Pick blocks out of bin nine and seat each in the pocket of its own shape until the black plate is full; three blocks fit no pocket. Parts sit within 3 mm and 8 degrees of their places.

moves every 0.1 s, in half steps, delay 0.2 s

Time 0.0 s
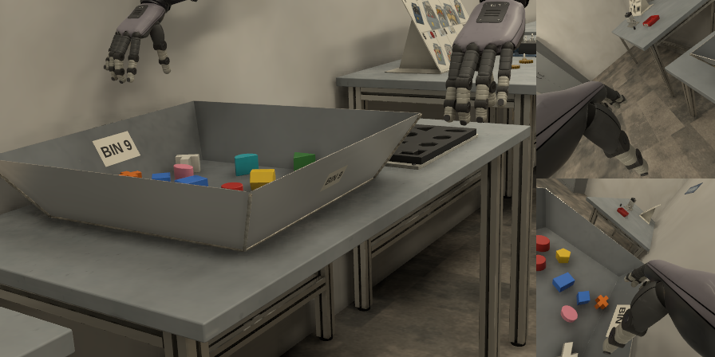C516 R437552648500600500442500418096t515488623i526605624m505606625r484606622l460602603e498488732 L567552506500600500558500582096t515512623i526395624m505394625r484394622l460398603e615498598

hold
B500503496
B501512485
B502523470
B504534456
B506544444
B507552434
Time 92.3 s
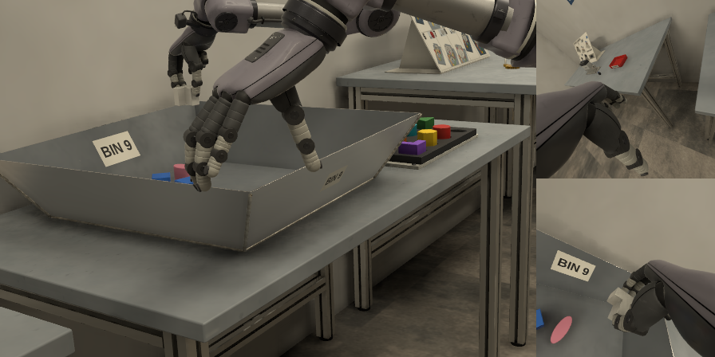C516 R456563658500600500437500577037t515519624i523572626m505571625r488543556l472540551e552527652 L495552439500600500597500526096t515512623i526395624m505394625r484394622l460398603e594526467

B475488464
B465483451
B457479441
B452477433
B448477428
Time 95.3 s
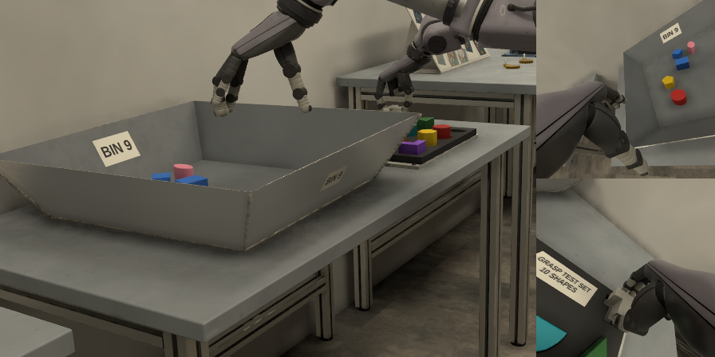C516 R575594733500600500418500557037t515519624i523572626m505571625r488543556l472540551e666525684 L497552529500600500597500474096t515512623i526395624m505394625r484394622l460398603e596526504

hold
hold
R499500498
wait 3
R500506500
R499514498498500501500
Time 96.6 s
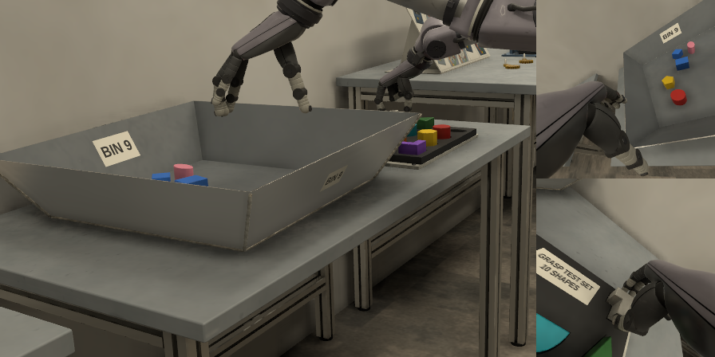C516 R575597733499600499418500557037t515519624i523572626m505571625r488543556l472540551e664526683 L497552529500600500597500474096t515512623i526395624m505394625r484394622l460398603e596526504

hold
hold
R500500500
Rt501511498i500494499m500495499
R500502500t500504500i500498500m500498500
Rt500499500i500501500m500501500
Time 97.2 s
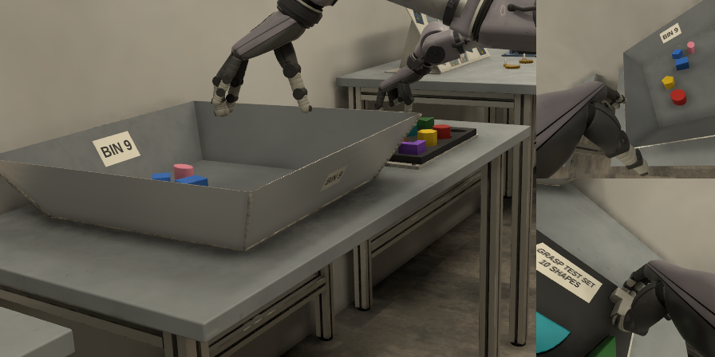C516 R575600733499600499418500557037t515519624i523572626m505571625r488543556l472540551e663527682 L497552529500600500597500474096t515512623i526395624m505394625r484394622l460398603e596526504

hold
R500502500i500501500m500501500
Rt500499500i500501500m500501500
R500494500t500497500i500503500m500503500
R497464500t500494500i501507500m500507500r500499503l500499502
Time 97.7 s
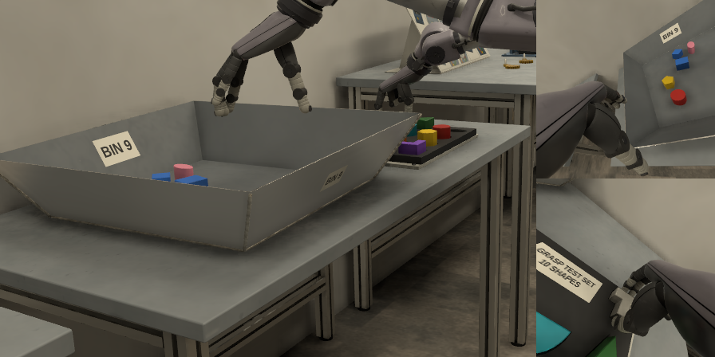C516 R575600733499600499418500557041t515517625i523573626m505573626r488543556l472540551e663527682 L497552529500600500597500474096t515512623i526395624m505394625r484394622l460398603e596526504

R491432494t500492500i501510500m500510500r500499505l501498505
R461418476500494500500r500499505l501498507
R427420454500488500500t500497500r500499505l500499505
R408428440500486500500r500499505l500500504
R405434436499486498500r500499504
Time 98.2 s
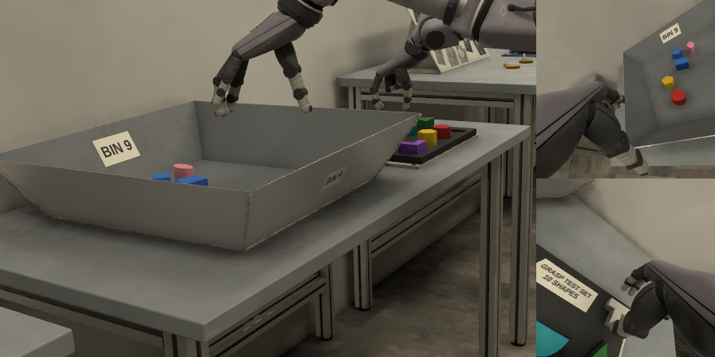C516 R572589731499600499417500556058t515510625i524583626m505583626r488542560l473538555e665525684 L497552529500600500597500474096t515512623i526395624m505394625r484394622l460398603e596526504

R406438437499486498500
R405440440500486500500
R419450450500488500500
R439462460500490500500
R469482478
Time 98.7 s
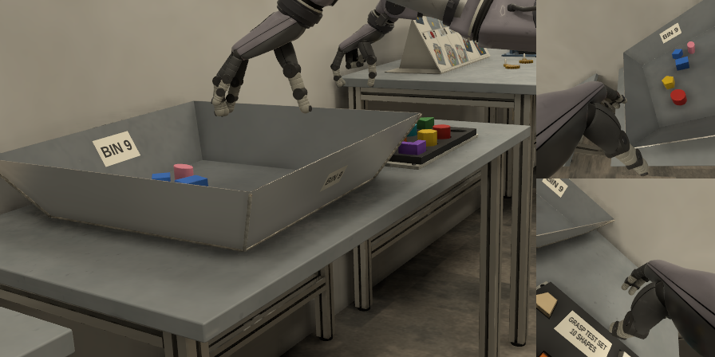C516 R544569713499600499410500544060t515509625i524584626m505584626r489540565l473538559e639533671 L497552529500600500597500474096t515512623i526395624m505394625r484394622l460398603e596526504

R490494493
hold
hold
B501501501
B507502510
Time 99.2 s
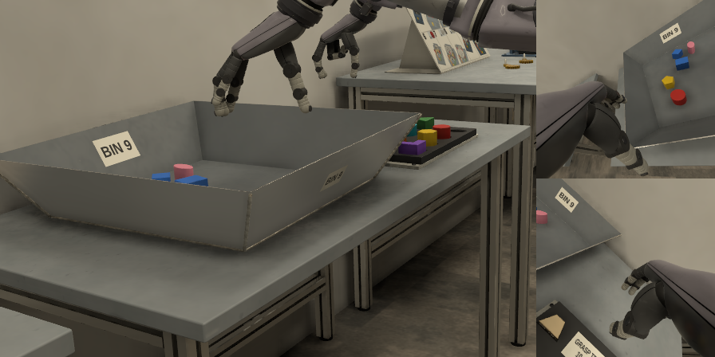C516 R538566709500600499409500541060t515509625i524584626m505584626r489540565l473538559e634533668 L497552529500600500597500474096t515512623i526395624m505394625r484394622l460398603e596526504

B518505525
B530509542
B540513555
B546515564
B548515567
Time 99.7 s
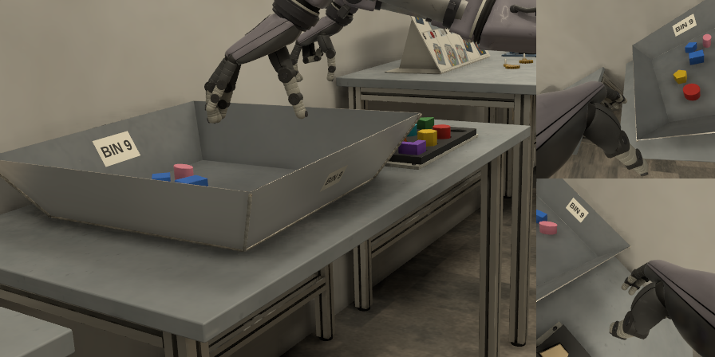C516 R519566699500600499405500533060t515509625i524584626m505584626r489540565l473538559e622533668 L494552517500600500598500483096t515512623i526395624m505394625r484394622l460398603e595526501

B546514565
B539512555
B530510542
B518506527
R504502502
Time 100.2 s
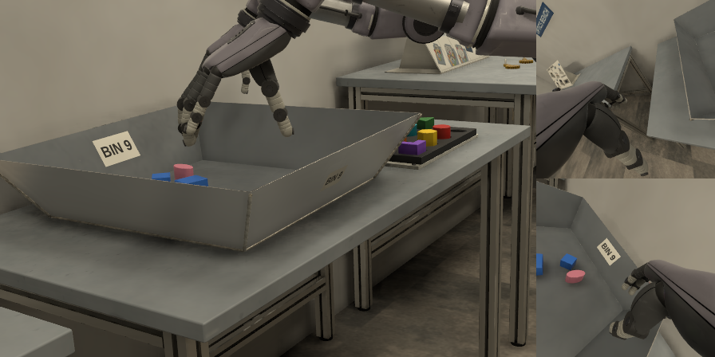C516 R470566664500600499400500509060t515509625i524584626m505584626r489540566l473538559e574533657 L489552480500600500600500507096t515512623i526395624m505394625r484394622l460398603e592526489

hold
hold
hold
hold
hold
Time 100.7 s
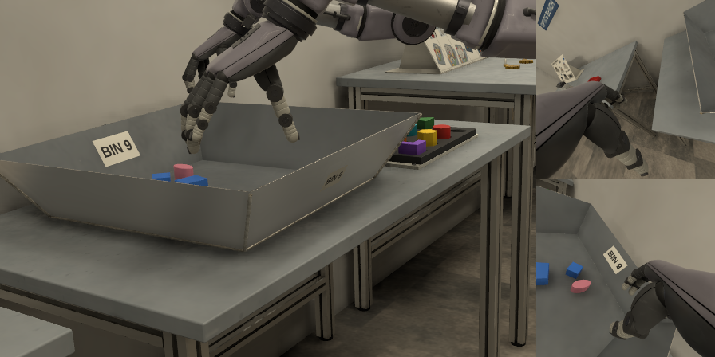C516 R468566662500600499400500507060t515509625i524584626m505584626r489540566l473538559e572533656 L490552478500600500600500508096t515512623i526395624m505394625r484394622l460398603e592526488

hold
hold
R484510477500496500500
R465524454500492500500
R447534430500490500500
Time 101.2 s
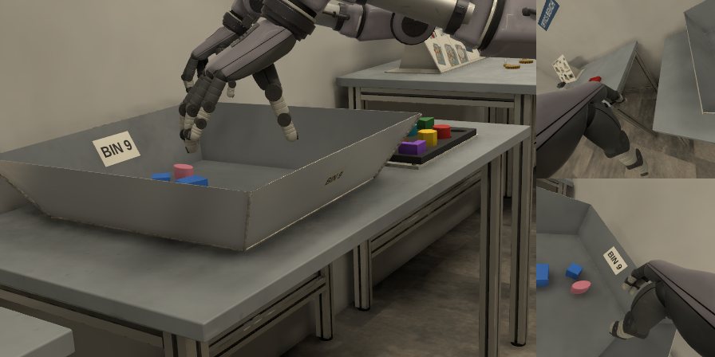C516 R468566661500600499400500507060t515509625i524584626m505584626r489540565l473538559e572533656 L490552478500600500600500508096t515512623i526395624m505394625r484394622l460398603e592526488

R440540420501488502500
R438544417501486502500
R439546418501488502500
R440548423500488500500
R444552425500488500500
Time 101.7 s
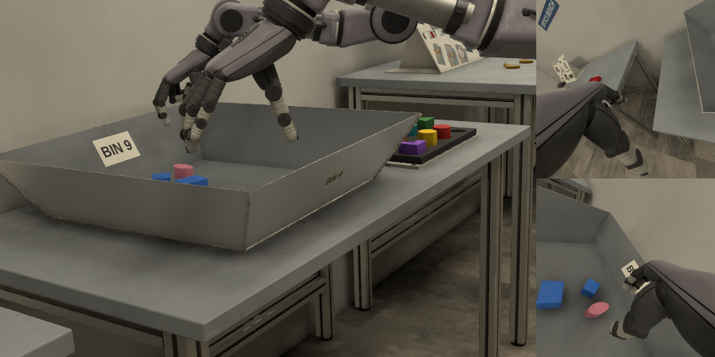C516 R453576642500600499400500496060t515509625i524584626m505584626r489540566l473538559e559531639 L490552478500600500600500508096t515512623i526395624m505394625r484394622l460398603e592526488

R456550443501492502500
R473544463501494502500
R488528484
hold
hold
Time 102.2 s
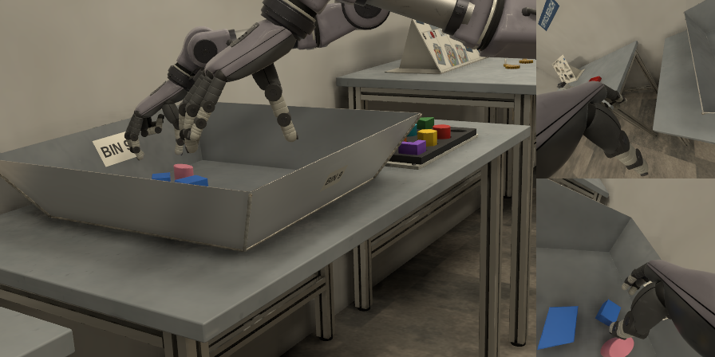C516 R442589626501600500401501488060t515509625i524584626m505584626r489540566l473538559e545523628 L490552478500600500600500508096t515512623i526395624m505394625r484394622l460398603e592526488

hold
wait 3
R501500502
hold
hold
hold
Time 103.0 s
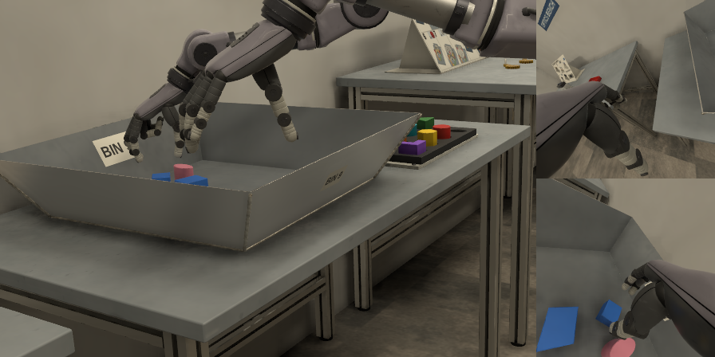C516 R442589627500600500401500488060t515509625i524584626m505584626r489540566l473538559e544523628 L490552478500600500600500508096t515512623i526395624m505394625r484394622l460398603e592526488

R498526501t500503500i500497500m500496500
R498552501t500505500i500496500m500495500
R501560502i500496500m500495500
R500550500t500504500i500495500m500494500
R500528500t500504500i500495500m500494500
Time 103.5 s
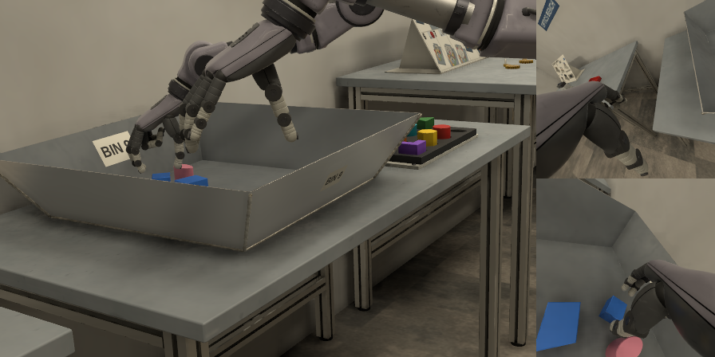C516 R442597627500600500401500488054t515512625i524581626m505580626r489540566l473538559e542522629 L490552478500600500600500508096t515512623i526395624m505394625r484394622l460398603e592526488

R500510500t500504500i500495500m500494500
Rt500504500i499494500m500494500
Rt500504500i499494500m500494500
Rt500505500i499494500m500494500
Rt500505500i499493500m500494500
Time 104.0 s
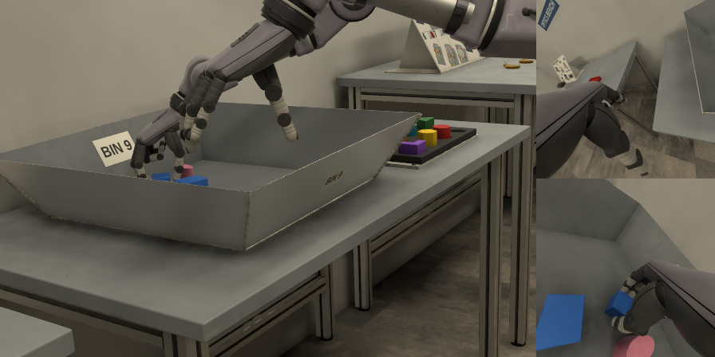C516 R442602627500600500401500488039t515518625i523573626m505571626r489540566l473538559e539519629 L490552478500600500600500508096t515512623i526395624m505394625r484394622l460398603e592526488

Rt500500499i499493500m500499500
Rt500503499i500498499m500497498
Rt501510499i500497499m500495498r500500499l500500499
Rt501517497i500496498m500493497r500500497l500500497
Rt501518497i499493498
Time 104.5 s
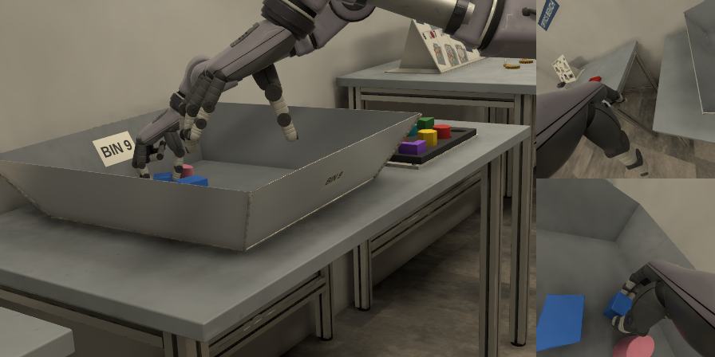C516 R442602627500600500401500488033t515518624i522567626m505566625r489540565l473538559e539520629 L490552478500600500600500508096t515512623i526395624m505394625r484394622l460398603e592526488

Ri499492498m500492498r500500497l500500498
R500494500m500491497r500500497l500500498
R500464500l500500498
R507434503500496500500r500500497l500500498
R532420514500480500500
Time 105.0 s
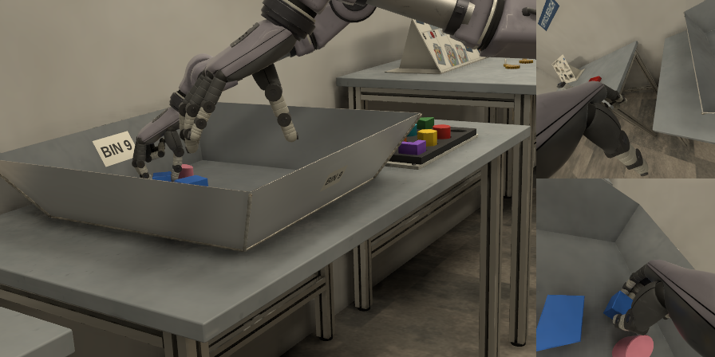C516 R442601627500600500401500488031t515521624i522567625m505567626r489540561l473538556e539520629 L490552478500600500600500508096t515512623i526395624m505394625r484394622l460398603e592526488

R562426524502464499500r500501497l500501498
R586438534502450499500
R601448541499440498500
R606458542498434497500t502516497r500501499l500501498
R610464544499432498500
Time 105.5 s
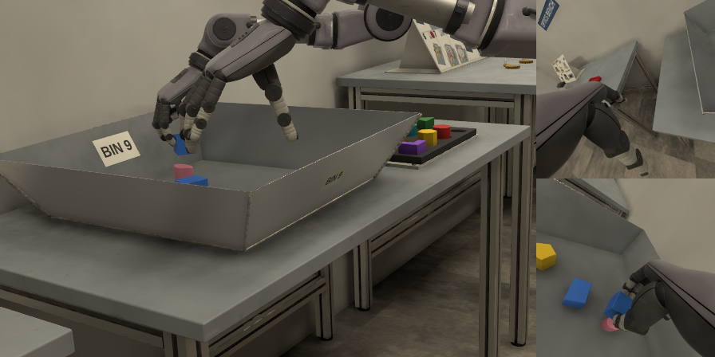C516 R456582633499600501408500461031t515521625i522567625m505566626r488541557l473539553e556530635 L490552478500600500600500508096t515512623i526395624m505394625r484394622l460398603e592526488

R610470544499432498500
R610474544498432497500
R609476545498432497500
R609478545498434497500
R611480546499432496500
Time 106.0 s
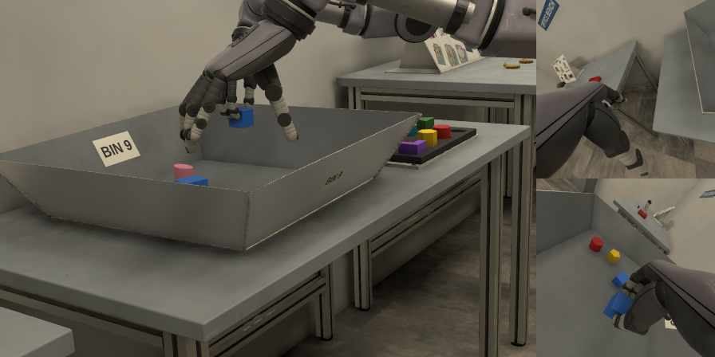C516 R485573644499600501448500415031t515521625i522567625m505566625r488542556l472539551e574532661 L490552478500600500600500508096t515512623i526395624m505394625r484394622l460398603e592526488

R611482546499432496500
R609482545498434497500
R609482545498434497500
R609482545498434497500
R609482545499434498500
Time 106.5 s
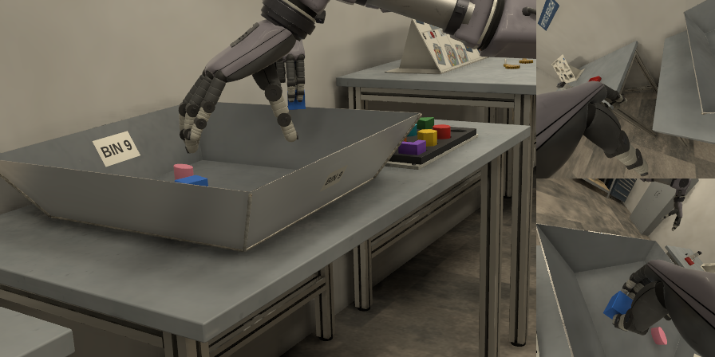C516 R515568656499600501507501400031t515521625i522567625m505566625r488542556l472539551e588520690 L490552478500600500600500508096t515512623i526395624m505394625r484394622l460398603e592526488

R610488547500434497500
R611498546500434497500
R605524543500436497500
R595556540499442498500
R574588531499456498500
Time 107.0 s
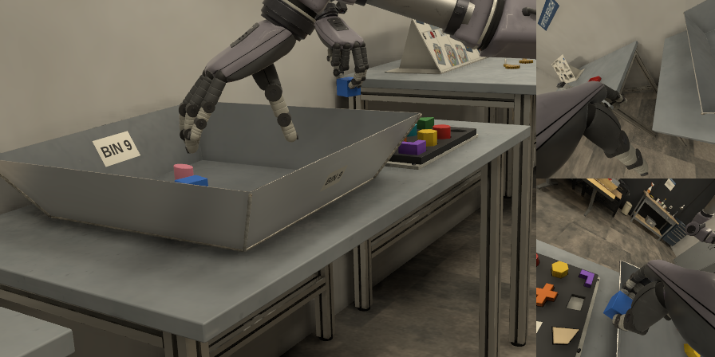C516 R544565667499600501563502422031t515521625i522567625m505566625r488542556l472539551e597497711 L490552478500600500600500508096t515512623i526395624m505394625r484394622l460398603e592526488

R550608521500472497500
R527606510500484497500
R511586505
R502554503
R501522502
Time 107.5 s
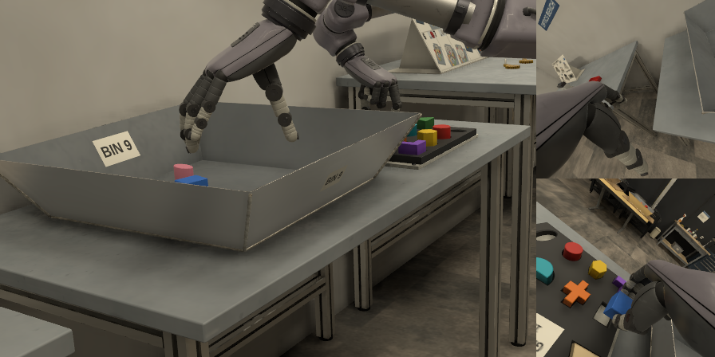C516 R558589673500600499583499445031t515521625i522567625m505566625r488542556l472539551e610513694 L490552478500600500600500508096t515512623i526395624m505394625r484394622l460398603e592526488

R500506500503498500500
hold
R500500500
hold
R500504503
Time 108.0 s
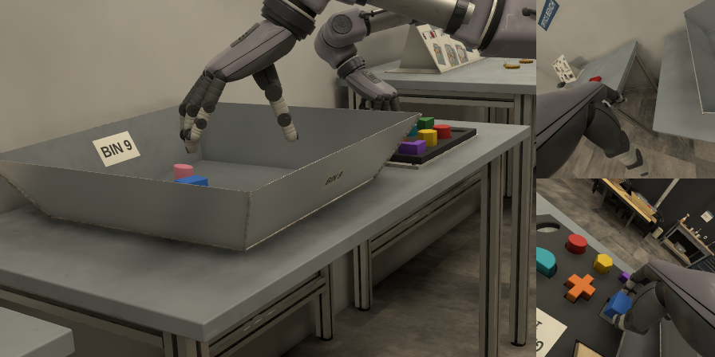C516 R558594673500600500584500445031t515521625i522567625m505566625r488542556l472539551e610519686 L490552478500600500600500508096t515512623i526395624m505394625r484394622l460398603e592526488

R498512501
R499518498503502500500
R499520498
R500522500500500500500
R501522502
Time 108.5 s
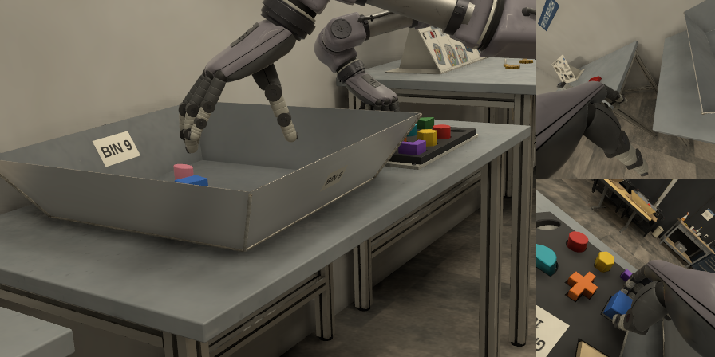C516 R558597673500600502583501445031t515521625i522567625m505566625r488542556l472539551e610520685 L490552478500600500600500508096t515512623i526395624m505394625r484394622l460398603e592526488

R500516500
hold
Rt500516496m500492497r500501499l500501500
hold
R501500502t500515497i500493498m500493498
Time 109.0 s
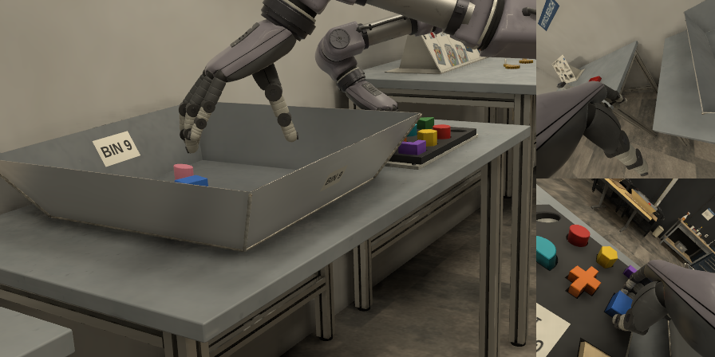C516 R558601673500600501583500445031t515521625i522567625m505566625r488542556l472540551e609523681 L490552478500600500600500508096t515512623i526395624m505394625r484394622l460398603e592526488

Rt501507499i500497499m500497499
R500502500t501500500i500501500m500499500r500499501l500499500
Rt501499500m500501500
Ri500501500
Rt500499500i500501500m500501500
